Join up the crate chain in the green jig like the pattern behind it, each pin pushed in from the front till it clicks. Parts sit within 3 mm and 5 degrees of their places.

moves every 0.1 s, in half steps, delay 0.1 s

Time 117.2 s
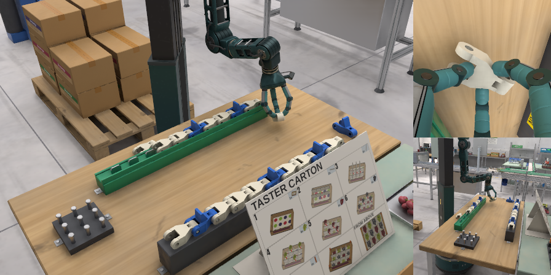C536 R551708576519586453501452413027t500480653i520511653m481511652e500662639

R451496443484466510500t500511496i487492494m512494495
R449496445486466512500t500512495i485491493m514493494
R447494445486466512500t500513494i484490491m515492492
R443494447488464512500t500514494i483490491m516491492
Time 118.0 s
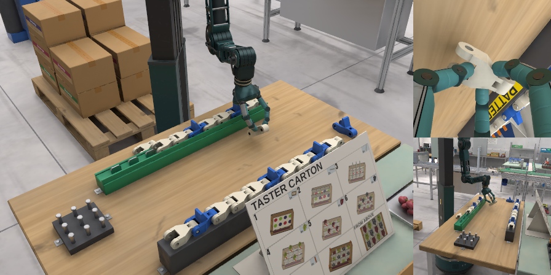C536 R528705553533580451548441436027t500480653i520511652m481511652e500661632

R435484464498466516500
R433482466500466518500
R431482470502464520500
R431480474502466520500
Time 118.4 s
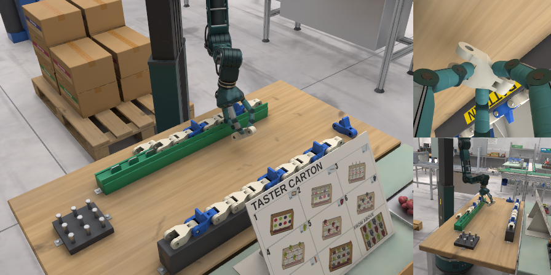C536 R517702546536583457566445450027t500480653i520511652m481511652e499660625

R431480476502466518500
R430480478504466518500
R430480478504466520500
R428480480504466520500
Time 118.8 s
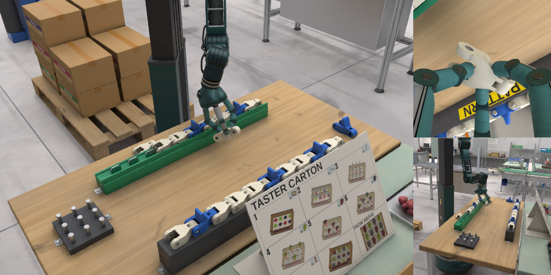C536 R500698540534589468585457470027t500480653i520511652m481511652e497658617

R428482482504466520500
R428482482504466518500
R430484484504466518500
R428486484504468520500
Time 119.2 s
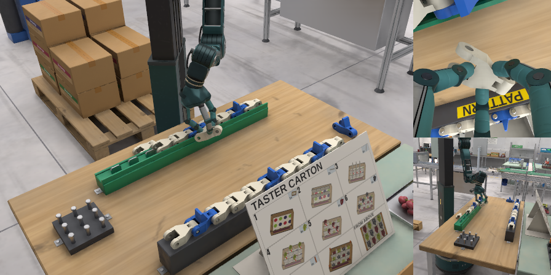C536 R487695537529593477594468489027t500480653i520511652m481511652e493655610

R428488484504468520500
R428490484504466520500
R428494484504466518500
R428498484504466518500
